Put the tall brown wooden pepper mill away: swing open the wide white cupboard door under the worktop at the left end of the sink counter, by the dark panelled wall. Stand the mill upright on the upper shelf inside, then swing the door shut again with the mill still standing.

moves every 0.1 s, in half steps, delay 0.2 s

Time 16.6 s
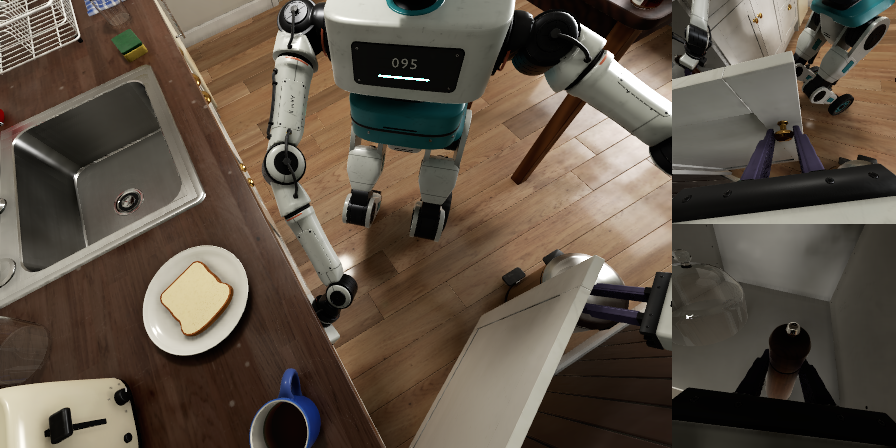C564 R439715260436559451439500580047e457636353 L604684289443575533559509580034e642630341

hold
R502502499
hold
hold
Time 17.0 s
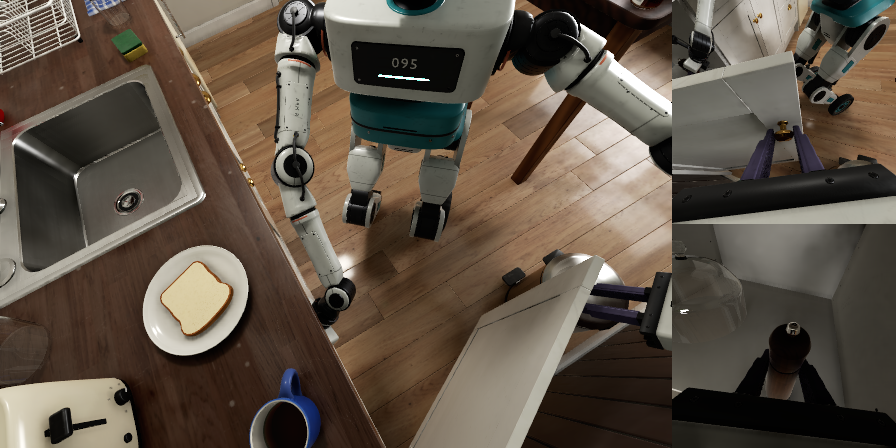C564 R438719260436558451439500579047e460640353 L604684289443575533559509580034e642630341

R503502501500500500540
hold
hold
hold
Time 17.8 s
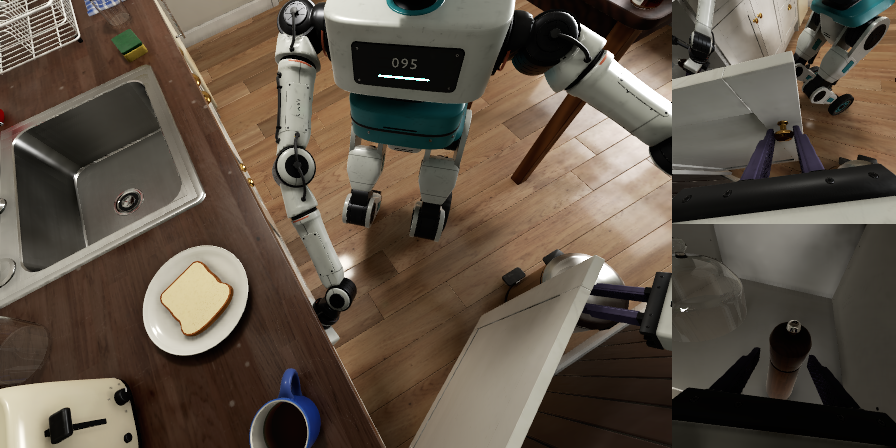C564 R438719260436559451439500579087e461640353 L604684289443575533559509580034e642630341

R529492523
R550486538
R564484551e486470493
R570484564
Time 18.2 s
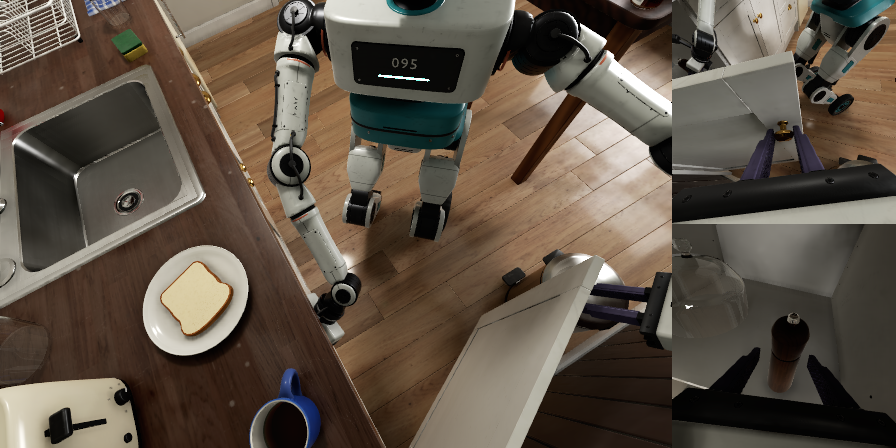C564 R442719262436559451439500579087e459638353 L604683289443575533559509580034e642630341

R571486572
R568490580
R562494587
R555498592502502499500
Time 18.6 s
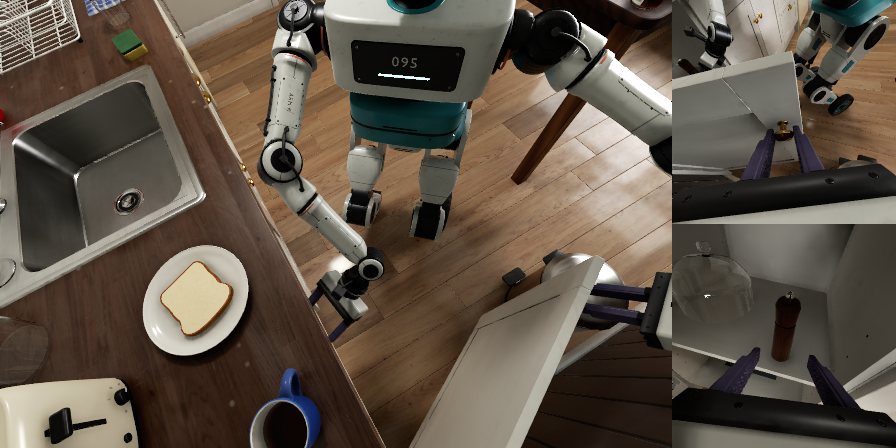C564 R458715278436559450439500579087e455633352 L604683289443575533559509580034e642630341

R553502597503504497500
R552508600506506493500
R550516601509508490500e508516503
R546524602512512487500e507522506
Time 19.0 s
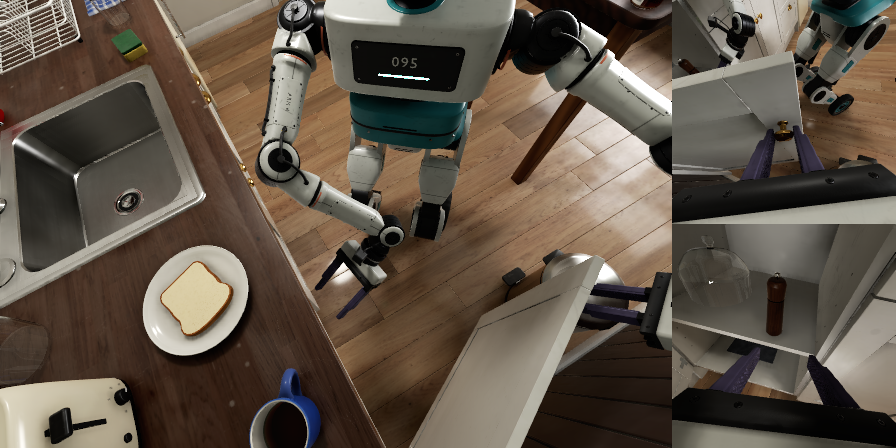C564 R471715298437560451440501580087e454633352 L604683289442575533559509580034e642630341

R546528602515514483500e499524509
R544532603516514481500
R544534603515514479500
R545534605514514477500
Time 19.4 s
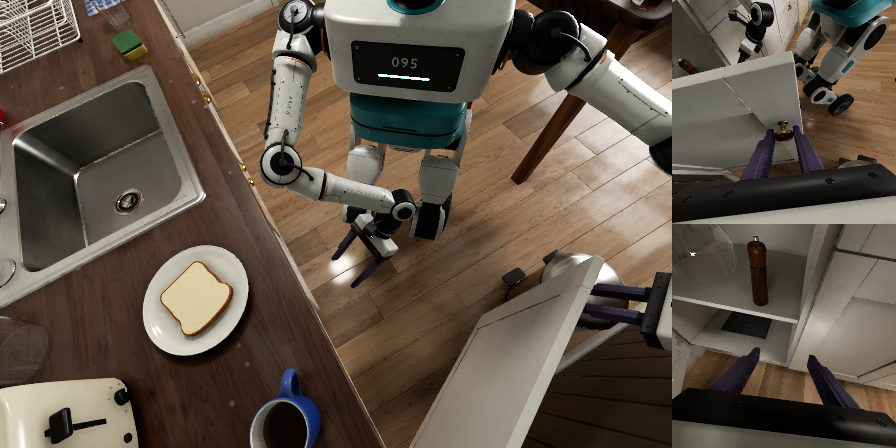C564 R481720320441571462446500584087e454637354 L604683289442575533559509580034e642630341

R544532601512512478500
R540528592511512480500
R535524579510510483500
R525516555508508488500
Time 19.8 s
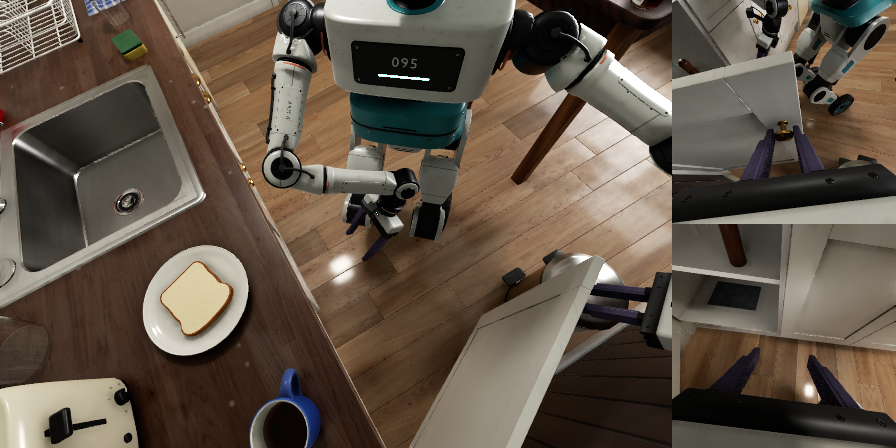C564 R491727342451583474454501589087e453645358 L604683289442575533559509580034e642630341

R516510533504504494500
R507504517503502497500
R502502506
hold
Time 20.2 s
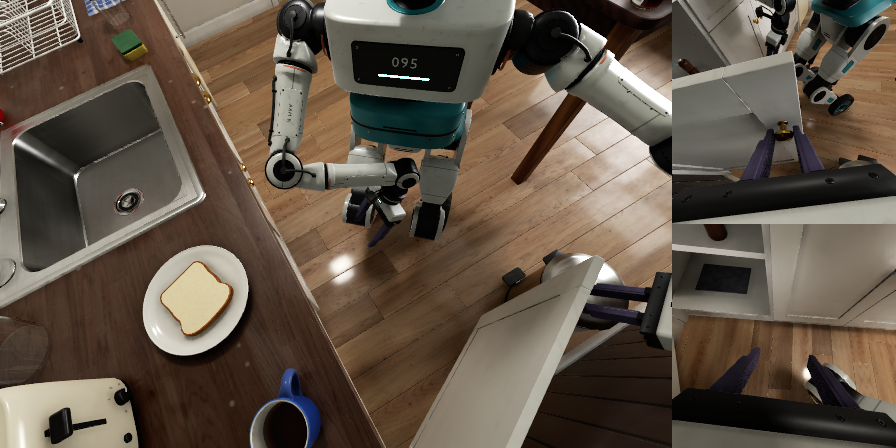C564 R495730352457588480459500591087e452651361 L604683289442575533559509580034e642630341

hold
L494500507498494501500
L481500517497490499500
L461500531499484498500
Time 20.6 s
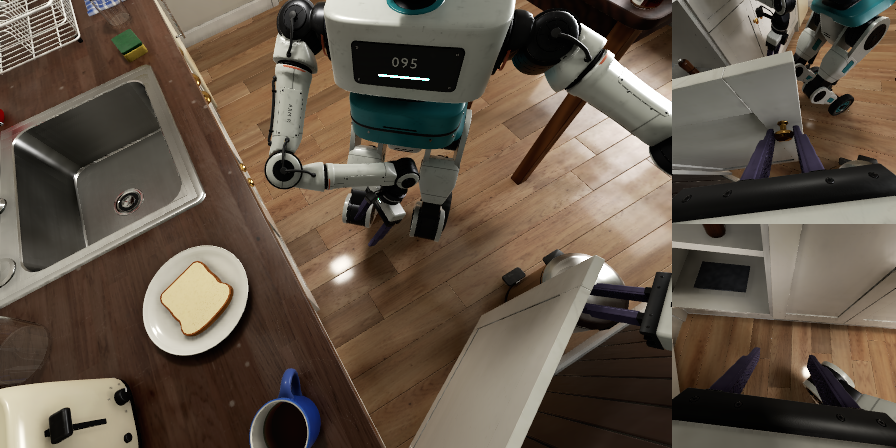C564 R495730353457588481459500591087e452651361 L604683289442575533559509580034e642630341

L440500544500480500500
L424500551502478499500
L415500552502478499500
L410500550504478500500
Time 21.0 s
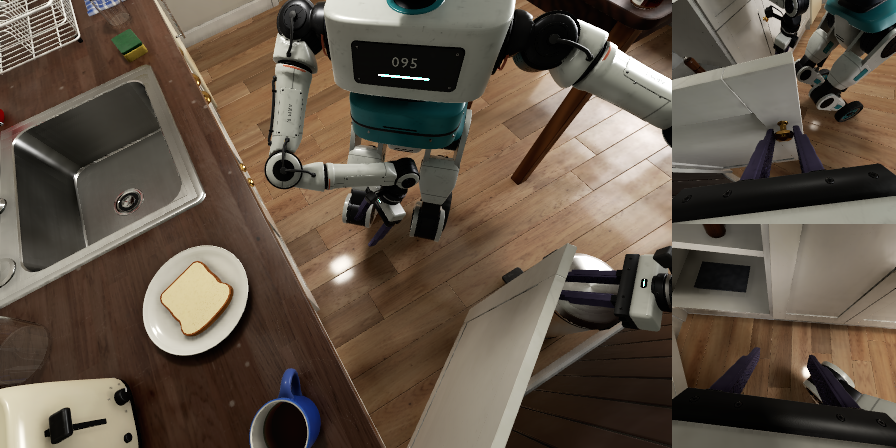C564 R495730353457588481459500591087e452651361 L593683297440575526550510586034e650627350

L408500549504478500500
L406500545506478500500
L406500541506480500500
L403500538507480501500
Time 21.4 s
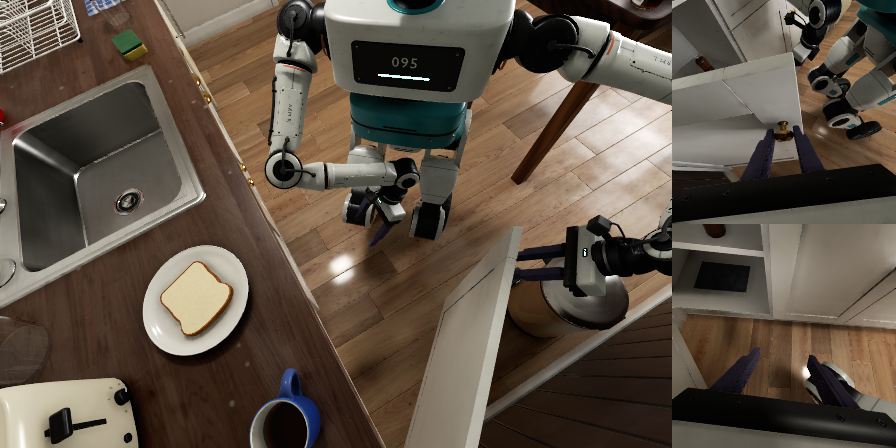C564 R495730353457588481459500591087e452651361 L573683307437576516535510593034e656621359

L400500535507480501500e484526476
L397500529509480501500e475538465
L397502527510482503500
L394502522508480503500
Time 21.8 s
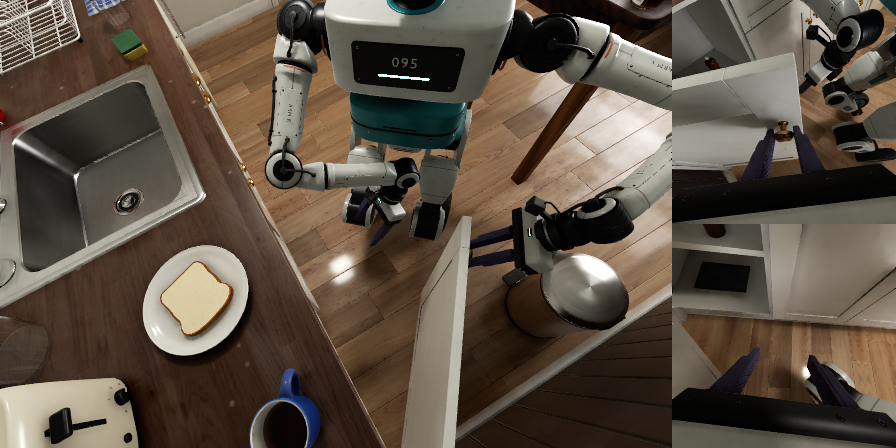C564 R495730353457588481459500591087e452651361 L551683315436576506519509598034e655623357

L395502517508480503500
L395502513508480503500
L393502509508480503500
L392502506509480501500
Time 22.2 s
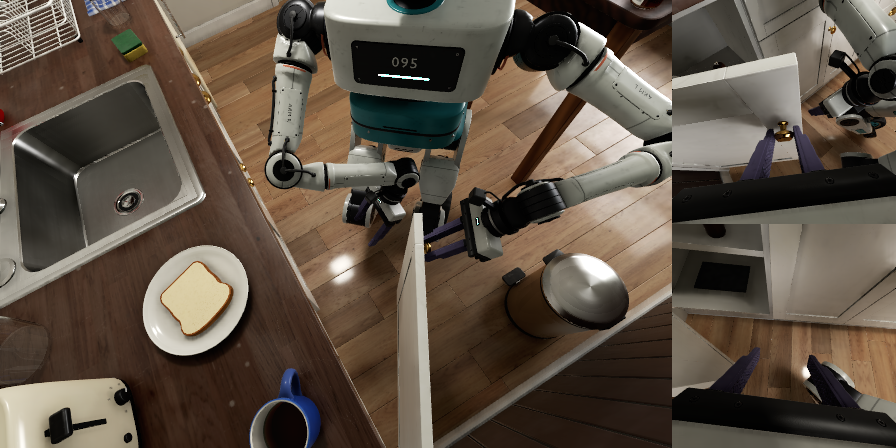C564 R495730353457588481459500591087e452651361 L529683319435576497504507600034e645634347

L392502501509482501500
L392502495508480503500
L393502492506480504500
L395502487508480503500
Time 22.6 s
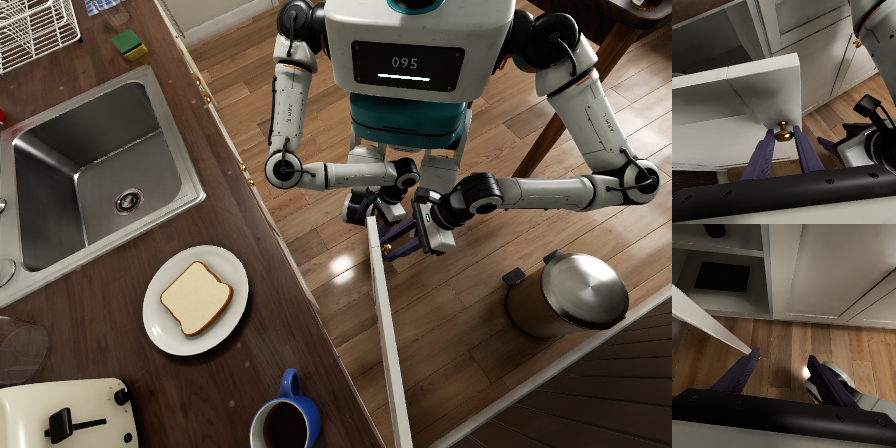C564 R495730353457588481459500591087e452651361 L506683319436576488488505599034e624648336

L395502482508480503500
L394502479508480503500
L396502474506480504500
L399502470507482506500
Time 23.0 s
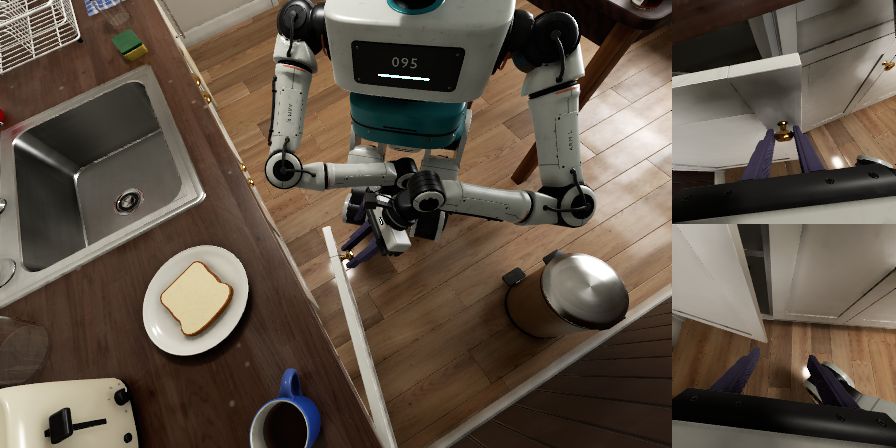C564 R495730353457588481459500591087e452651361 L486683316438576480474504597034e599655329

L407502469507482506500
L424502473506486504500
L441502477505488502500
L456502483505492502500
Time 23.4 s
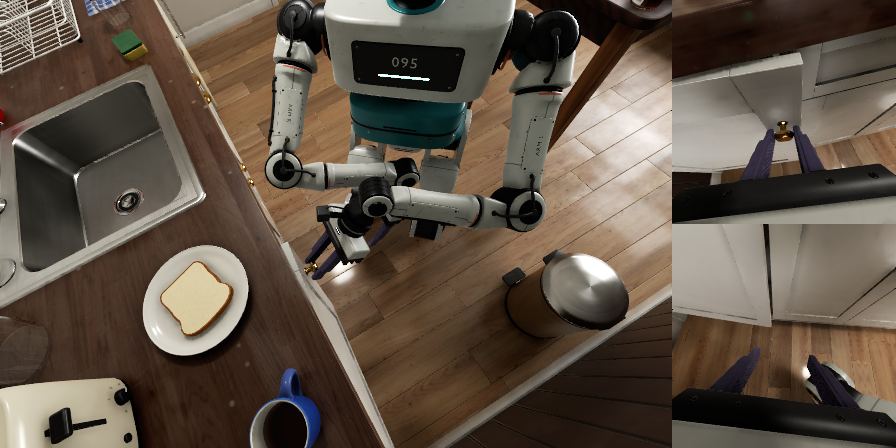C564 R495730353457588481459500591087e452651361 L462683308441575471458502591034e576655329

L467502488505494502500
L478502494
L486502497506500504500
hold
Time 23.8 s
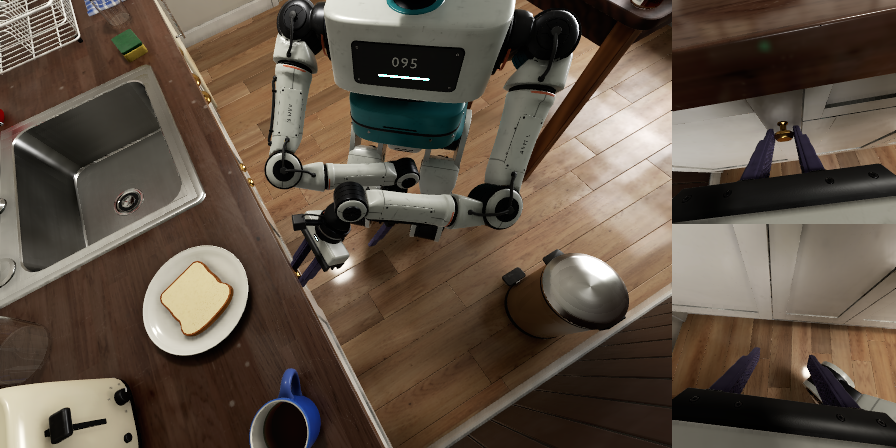C564 R495730353457588481459500591087e452651361 L453683304443576467452502588034e564653330

L496502502
hold
hold
L497502503505500502525
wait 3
L499502498503500501500
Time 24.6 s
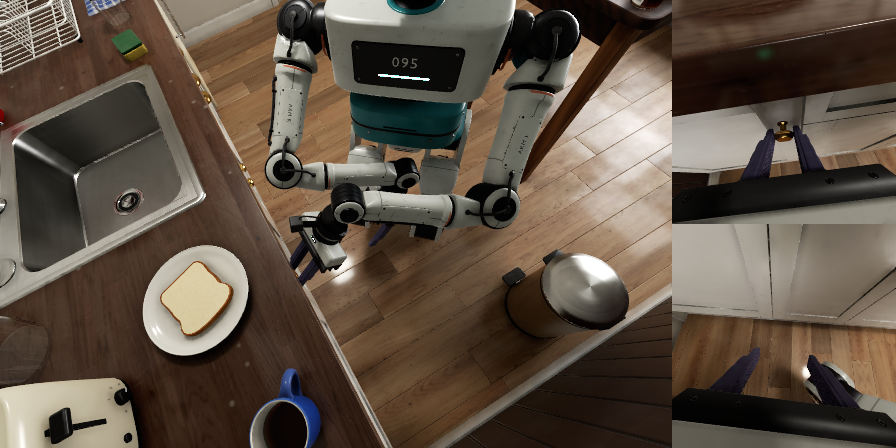C564 R495730353457588481459500591087e452651361 L452683304443575467452501588034e563652330

hold
L507492501
L516478508
L537464511
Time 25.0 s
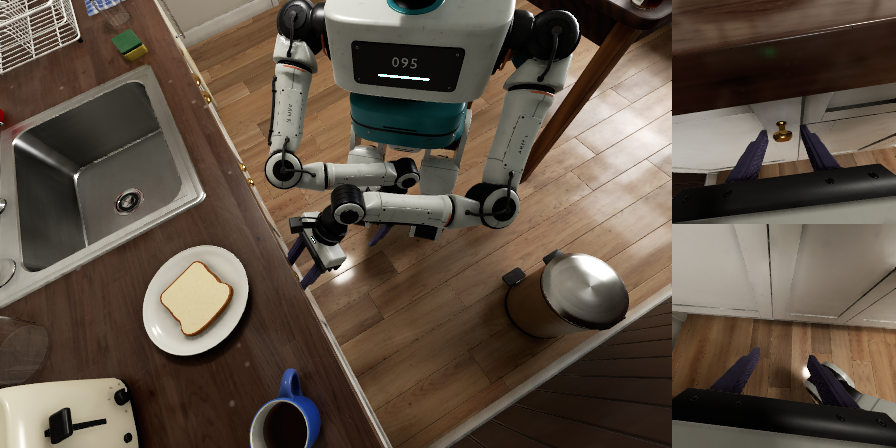C564 R495730353457588481459500591087e452651361 L452684304442575469452500588059e563653330

L559454506
L578454494
L587464481
L589474474
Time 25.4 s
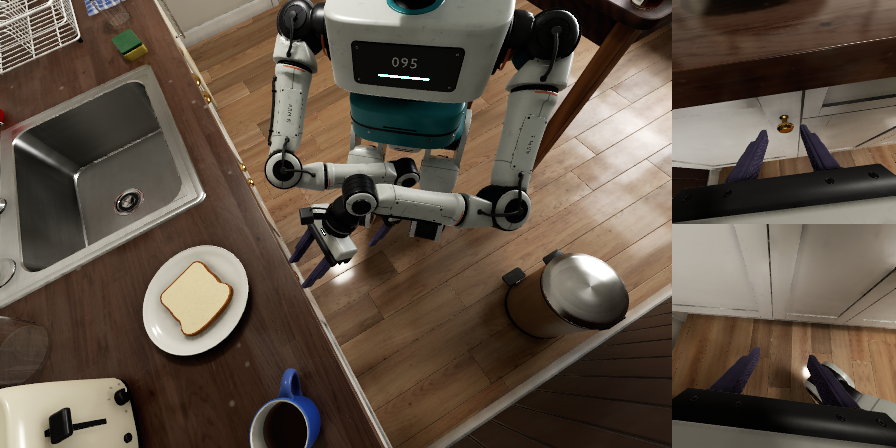C564 R495730353457588481459500591087e452651361 L458678306442575469452499588059e569652328

L582482473
L564486476
L541492483
L522496491
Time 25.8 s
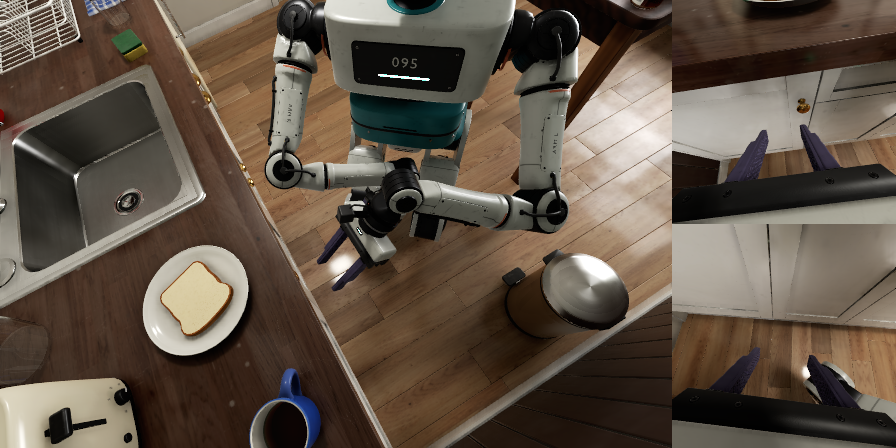C564 R495730353457588481459500591087e452651361 L476670302442575469452499588059e585651325

hold
hold
hold
hold
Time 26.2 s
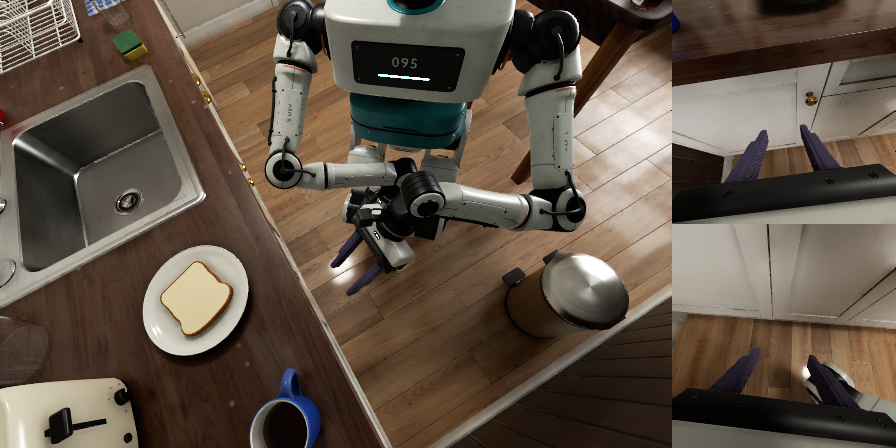C564 R495730353457588481459500591087e452651361 L484669299442575469452499588059e591650325

hold
hold
hold
L500500500
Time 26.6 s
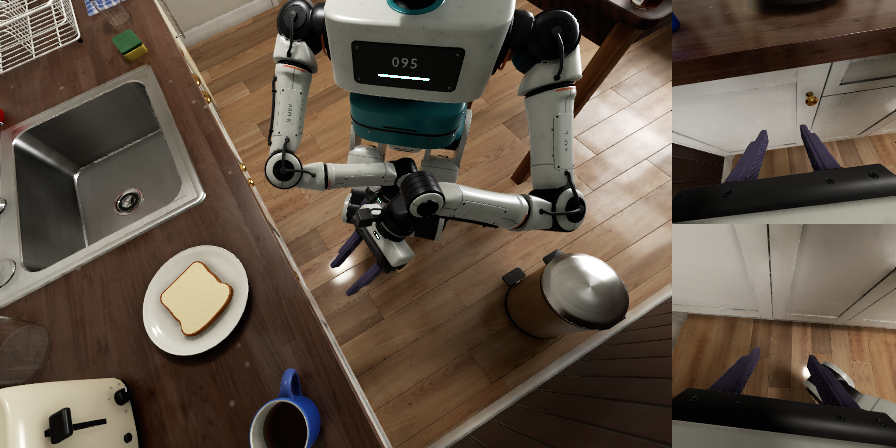C564 R495730353457588481459500591087e452651361 L484669299442575469452499588059e591650325

hold
hold
hold
hold
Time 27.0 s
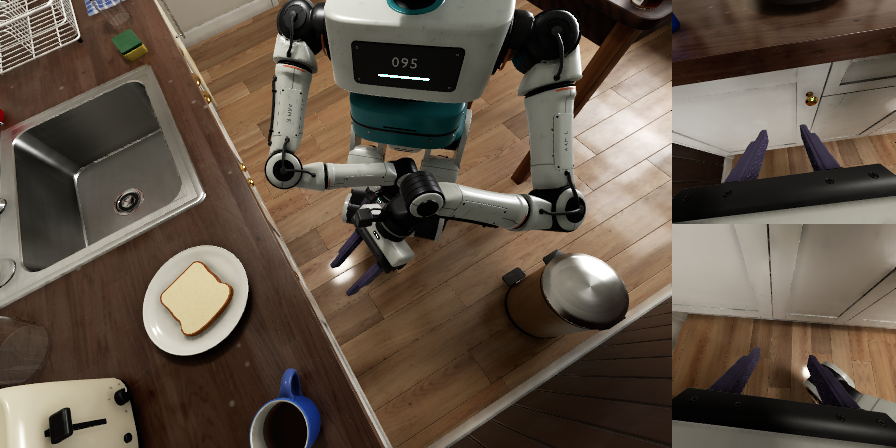C564 R495730353457588481459500591087e452651361 L484669299442575469452499588059e591650325

done
